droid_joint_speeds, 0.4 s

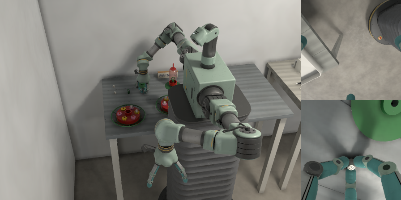R joints 40 91 -84 99 -112 55 -3, 264 -573 17, 0 0 -100, -100 2 0, 10, tips 0 -12 146, 11 7 146, -12 7 146. L joints 5 110 0 128 -101 98 -84, 303 421 317, 0 0 -100, 0 -100 0, 142, tips 0 82 147, 71 -41 147, -71 -41 147. Torso joints 486. Base. Camera 474 1263 1352, -11 -79 -61, -99 15 -2

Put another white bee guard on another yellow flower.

[0.12, 0.02, 0.18, 0.23, -0.19, 0.39, 0.07, 1.00, 0.000, 0.000, 0.000, 0.000, 0.000, 0.000, 0.000, 0.000, 0.000, -0.01, 0.00, 0.00, 0.00, 0.00, 0.00, 0.00, 0.00, 0.000, 0.000, 0.000, 0.000, 0.000, 0.000, 0.000, 0.000, 0.000, 0.000, 0.000, 0.000, 0.000]
